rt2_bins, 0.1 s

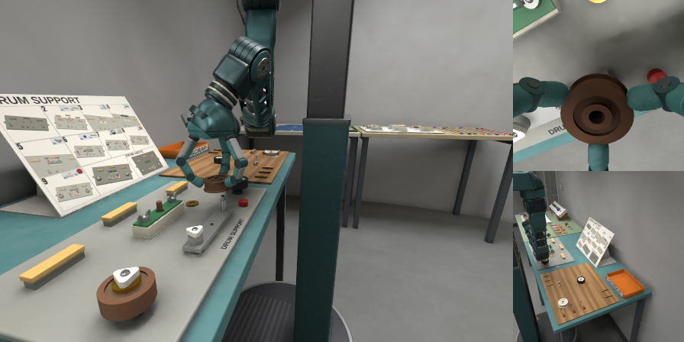R 70 306 77, 0 1 -100, -77 -63 0, 52, tips 0 -36 145, 29 17 140, -29 17 140. Base. Camera -166 719 234, 33 -90 -28, -94 -34 -1

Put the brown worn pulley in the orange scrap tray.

0 146 126 128 128 128 114 191 128 128 128 128 128 128 128 128 128 128 128 128
